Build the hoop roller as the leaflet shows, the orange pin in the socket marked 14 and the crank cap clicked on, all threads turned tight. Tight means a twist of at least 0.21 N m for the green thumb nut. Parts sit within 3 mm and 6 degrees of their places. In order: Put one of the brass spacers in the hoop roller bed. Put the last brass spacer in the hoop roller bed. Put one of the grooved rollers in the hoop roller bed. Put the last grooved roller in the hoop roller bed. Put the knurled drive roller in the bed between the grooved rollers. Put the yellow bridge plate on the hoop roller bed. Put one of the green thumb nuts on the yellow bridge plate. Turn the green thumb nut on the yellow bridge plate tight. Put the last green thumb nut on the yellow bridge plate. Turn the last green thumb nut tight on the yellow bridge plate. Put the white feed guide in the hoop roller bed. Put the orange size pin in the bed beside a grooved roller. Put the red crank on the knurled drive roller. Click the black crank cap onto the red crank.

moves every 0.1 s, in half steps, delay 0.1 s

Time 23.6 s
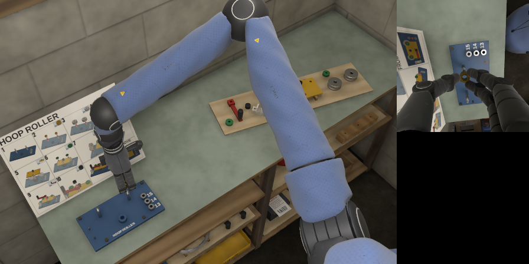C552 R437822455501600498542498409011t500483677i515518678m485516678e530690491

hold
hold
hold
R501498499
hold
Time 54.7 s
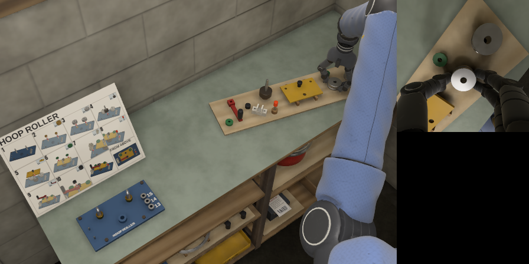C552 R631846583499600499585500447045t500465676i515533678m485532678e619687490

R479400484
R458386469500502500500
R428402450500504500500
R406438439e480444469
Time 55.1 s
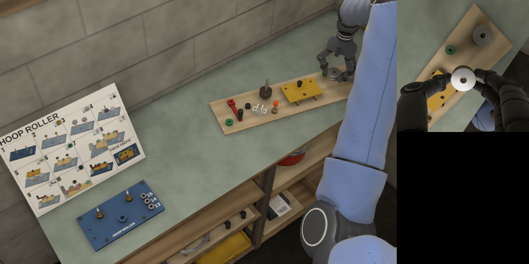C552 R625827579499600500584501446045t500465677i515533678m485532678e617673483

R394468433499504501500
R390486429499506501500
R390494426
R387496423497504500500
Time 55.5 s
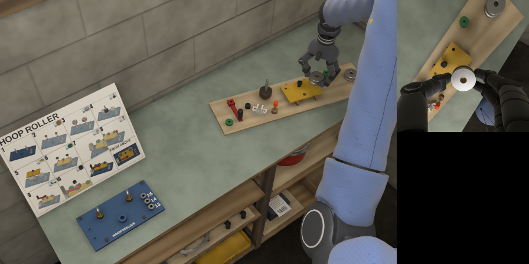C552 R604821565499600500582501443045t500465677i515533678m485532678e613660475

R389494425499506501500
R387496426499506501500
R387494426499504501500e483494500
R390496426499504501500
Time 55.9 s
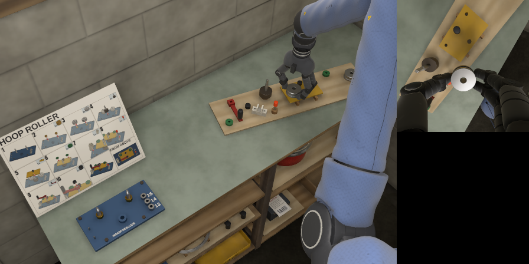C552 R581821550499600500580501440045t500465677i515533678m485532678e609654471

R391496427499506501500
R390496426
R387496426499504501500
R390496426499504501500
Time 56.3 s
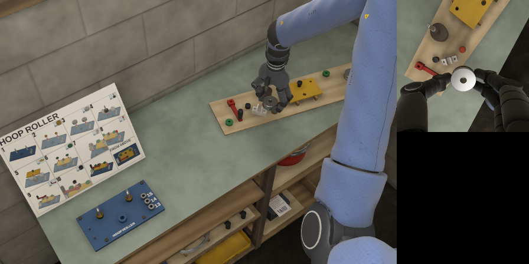C552 R558821534499600500578501438045t500465677i515533678m485532678e605651470

R393496426499506501500
R389496425500506500500
R391496427500504500500
R389496425499504501500
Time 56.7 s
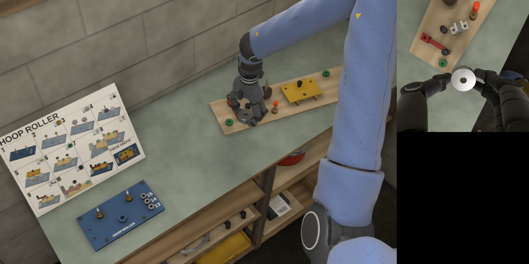C552 R535821519500600500576500435045t500465677i515533678m485532678e598651472

R391496425499504501500
R393496426499504501500
R393494426499506501500
R390496423499506501500
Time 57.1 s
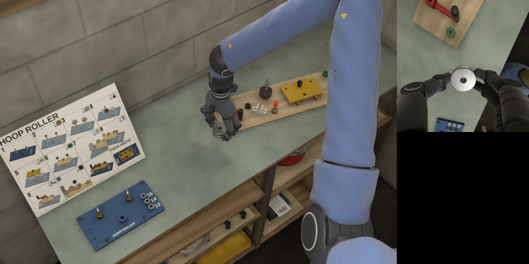C552 R512820504500600500574500432045t500465677i515533678m485532678e588654476

R390496426500504500500
R390496426499504501500
R391494425499504501500e422534524
R393494426499504501500e415532519
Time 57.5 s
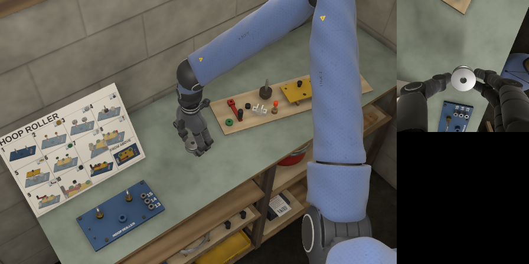C552 R489820489500600500571500430045t500465677i515533678m485532678e575660481

R391494425500506500500e408532515
R393494426e408532510
R400496430500504503500e417542512
R408496436500504503500
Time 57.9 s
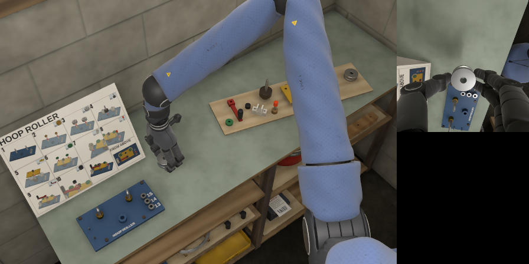C552 R466820474501600500569499427045t500465677i515533678m485532678e555665483

R407496435499504501500e419542507
R410498435499504501500e424562517
R411502439499504501500e422554510
R422506447
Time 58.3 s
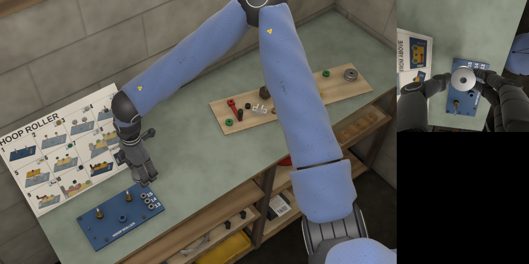C552 R445821460500600500566499425045t500465677i515533678m485532678e534676485

R448514462500502503500
R479520482
R500512497
hold
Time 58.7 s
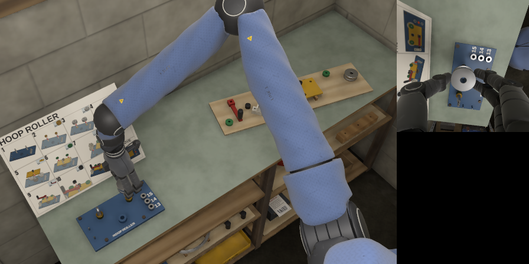C552 R437825455500600500565500424045t500465677i515533678m485532678e526677482

hold
hold
R501496496
hold
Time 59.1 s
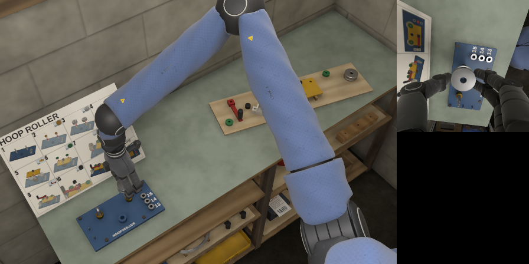C552 R437825455499600500565500424045t500465677i515533678m485532678e526678482

hold
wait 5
R506494497
R507492499
hold
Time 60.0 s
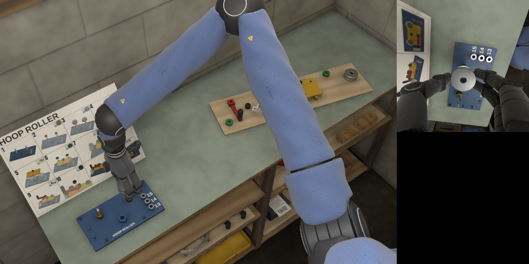C552 R438825455499600499565500424045t500465677i515533678m485532678e526678483

hold
hold
hold
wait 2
R501502496
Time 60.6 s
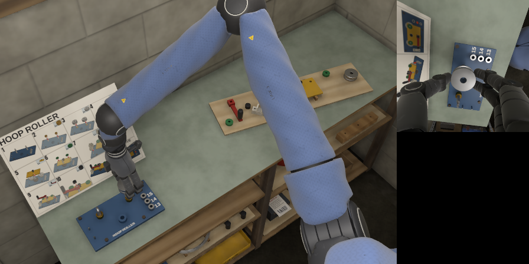C552 R438825455499600499565500424045t500465677i515533678m485532678e526678483

R500510494501500499500
R501514496
R500516497500500500500
R501520499
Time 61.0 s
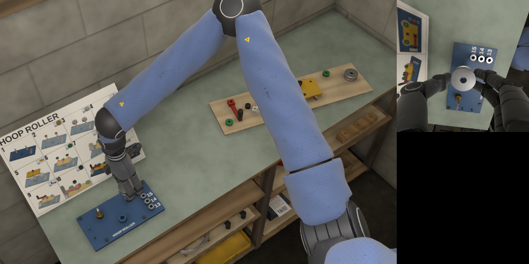C552 R438828454500600500565500424045t500465677i515533678m485532678e524679482

R501522499
R501520499
R501516499
R503520497
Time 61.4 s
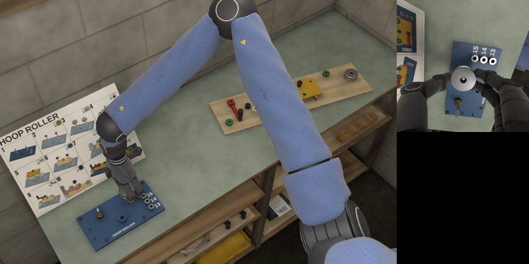C552 R438833454500600500565500424045t500465677i515533678m485532678e522681483

R503524497
R501520499
R501514499
R501504499
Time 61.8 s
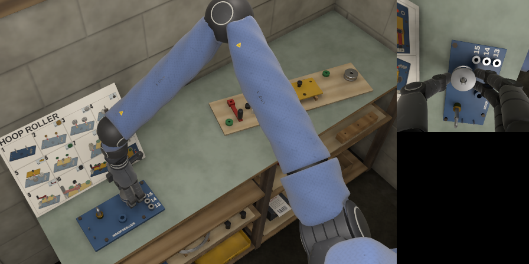C552 R438839454500600500565500424045t500465677i515533678m485532678e519684483

hold
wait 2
R503496497t500510497i500493498m500491498
R501494499t500503499i500498499m500497499
R501492499t500499500i500501500m500501500
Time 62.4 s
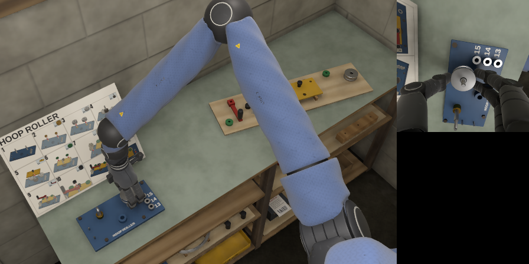C552 R438840454500600500565500424045t500465676i515533678m485532678e519685483

R501488499t500498500i500502500m500502500
R504476499t500497500i500503500m500503500
R508462503t500496500i500504500m500504500
R530454516t500495500i500506500m500507500e548498520
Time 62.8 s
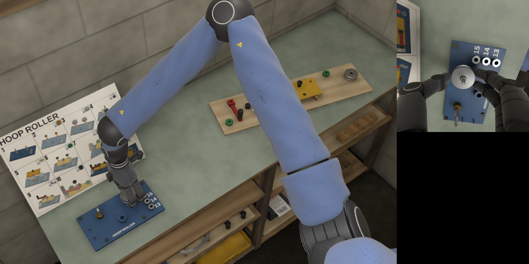C552 R438837455500600500565500424051t500461677i515536678m485535678e520684483

R549450530e576510537
R566458541t500498500
R573474546e579498526
R579490548e561462499
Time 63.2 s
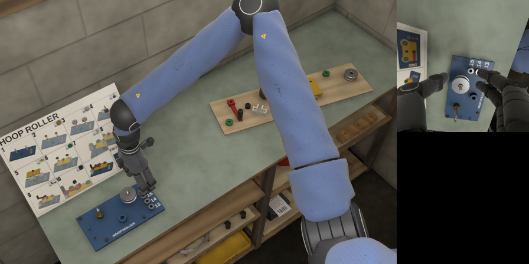C552 R448828461499600499565500424061t500457677i515541678m485541678e536684490

R585494554e552438479
R587492557e562450486
R590492557e575476502
R594492561e582484506
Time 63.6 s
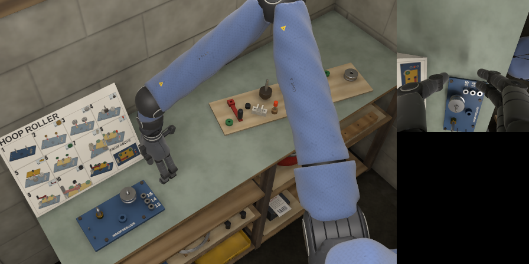C552 R465828473499600499565500424061t500457677i515541678m485541678e550674488

R596492563e578482499
R600492564e576476492
R607492568e575470485
R609492570e571468481
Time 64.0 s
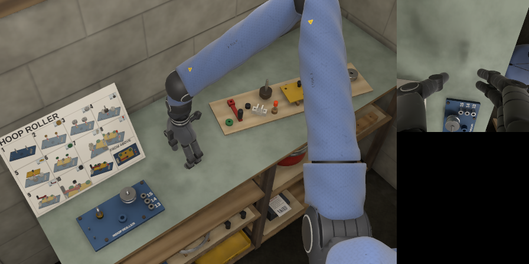C552 R486827486499600499565500424061t500457677i515541678m485541678e568669488

R610492571e567470479
R610492571e562472478
R610492571
R611492570
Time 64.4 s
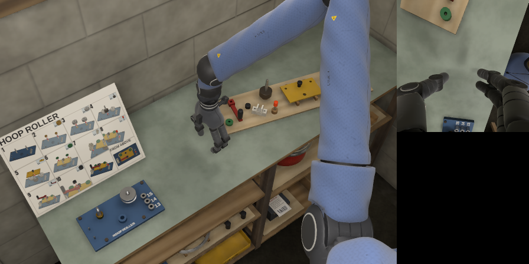C552 R508826501499600499565500424061t500457677i515541678m485541678e584662482

R611492570
R610492568
R607492568
R610490571
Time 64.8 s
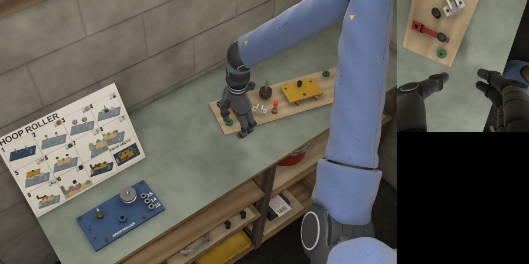C552 R531825517499600499565500424061t500457677i515541678m485541678e596657477

R609492570
R610492571
R609492570
R607492568501500501500
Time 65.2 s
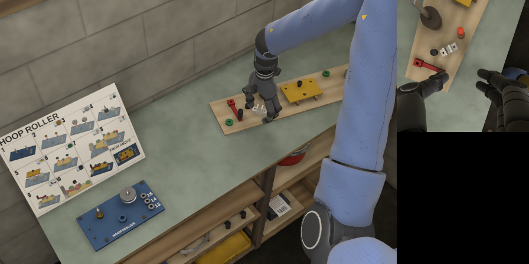C552 R554825532499600499565500424061t500457677i515541678m485541678e604655473

R611492570
R610492568
R609492570e497514514
R609492570e490516518
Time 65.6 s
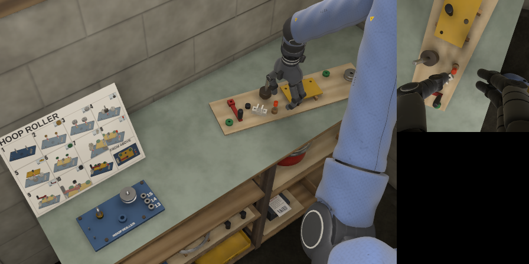C552 R577824546498600499565500424061t500457677i515541678m485541678e610656472

R609492570e498526521
R606494570e513536524
R609494570e517540528
R609492570e517544531
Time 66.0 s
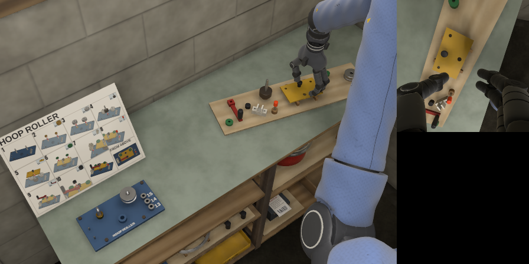C552 R599823562498600499565500424061t500457677i515541678m485541678e611659474

R607492568e517548531
R606492567e517556534
R607492568e517560537
R607492568501498499500e518566538
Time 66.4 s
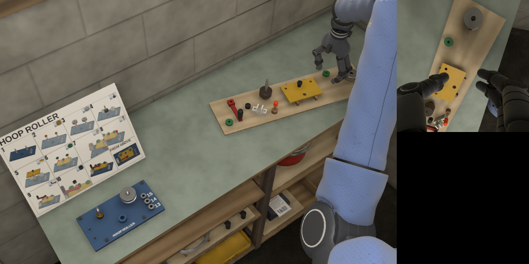C552 R625822579498600499565500424061t500457677i515541678m485541678e617669480

R607494568
R602506565
R590520560
R562546540e522594540
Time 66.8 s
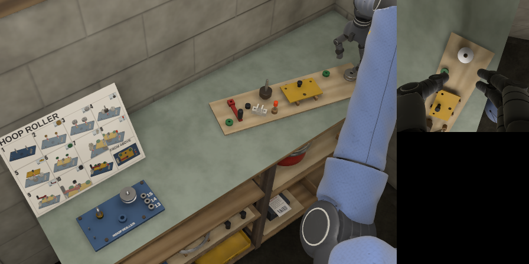C552 R644824591498600498566500425061t500457677i515541678m485541678e620679485

R531568520e520586534
R508566506
R499546499
R497518497
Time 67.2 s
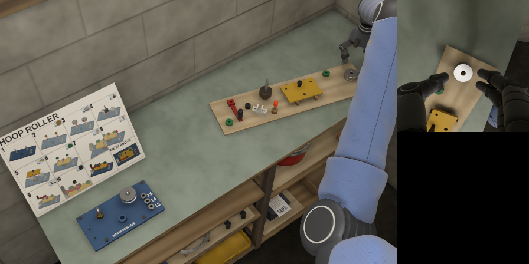C552 R651836596498600499566500425061t500457677i515541678m485541678e625693491

R496504496
hold
hold
hold
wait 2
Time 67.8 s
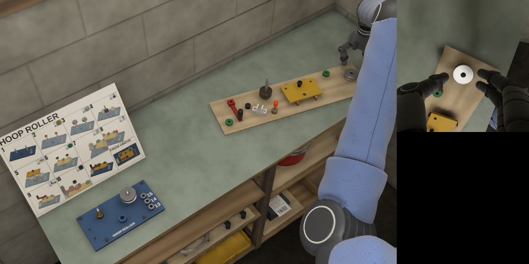C552 R651838596499600499566500425061t500457677i515541678m485541678e625695491

R494498497
hold
hold
hold
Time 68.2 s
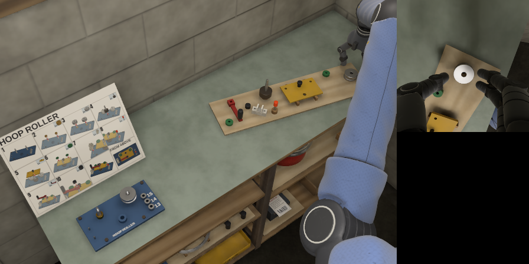C552 R650838596499600499566500425061t500457677i515541678m485541678e625695492

R500516497
R500536497
R497540497
R499528499
